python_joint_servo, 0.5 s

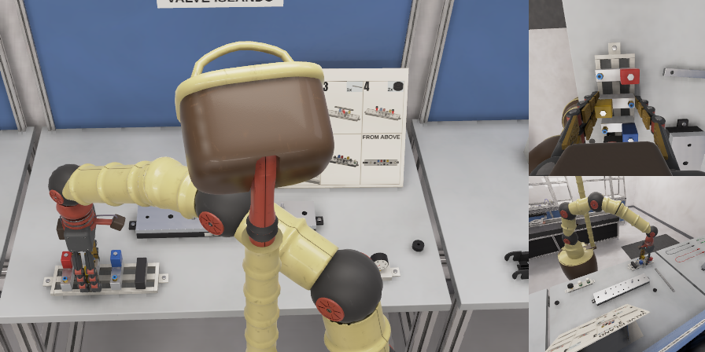R joints -53 15 47 57 0 60 -34, 435 526 38, 0 0 -100, 100 -6 0, 69. Torso joints 135. Base. Camera -616 262 1386, 69 -8 -72, -10 -99 1
arm.servo_j([-0.917, 0.270, 0.825, 0.992, -0.005, 1.050, -0.595])
arm.gripper.move(0.069)
torso.move(0.135)
base.move(0.000, 0.000, 0.000)

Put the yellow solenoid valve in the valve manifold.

arm.servo_j([-0.900, 0.143, 0.813, 1.055, -0.021, 1.063, -0.404])
arm.gripper.move(0.062)
